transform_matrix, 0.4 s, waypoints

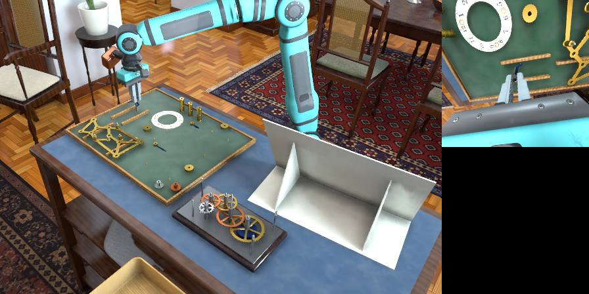R 552 -481 79, 0 0 -100, 100 -6 0, 10. Base. Camera 1415 454 820, -66 -43 -61, -56 83 3
matrix: 0.058 0.998 0.004 0.552 0.998 -0.058 0.002 -0.481 0.003 0.003 -1.000 0.079; gripper: 0.010
base: 0.000 0.000 0.000

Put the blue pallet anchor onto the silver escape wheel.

matrix: -0.151 0.989 0.007 0.583 0.989 0.151 0.001 -0.429 0.000 0.007 -1.000 0.140; gripper: 0.001
